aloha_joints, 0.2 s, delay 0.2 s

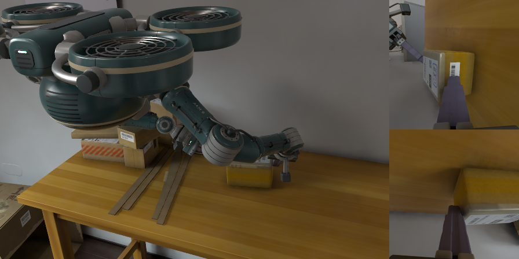R joints -44 50 42 85 104 -57 -60, 258 -457 75, 65 27 -71, -28 95 12, 0. L joints 36 -15 -83 59 59 -22 73, 238 -291 62, 7 -87 -48, -22 46 -86, 0. Torso joints 538. Camera -853 -674 739, 82 37 -44, 39 -92 -4
[0.628, -0.260, -1.446, 1.035, 1.024, -0.381, 1.271, 0.00, -0.762, 0.866, 0.724, 1.492, 1.820, -0.987, -1.047, 0.00, 0.538]

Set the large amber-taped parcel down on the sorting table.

[0.629, -0.263, -1.451, 1.027, 1.036, -0.372, 1.262, 0.01, -0.760, 0.865, 0.723, 1.490, 1.820, -0.986, -1.049, 0.00, 0.538]
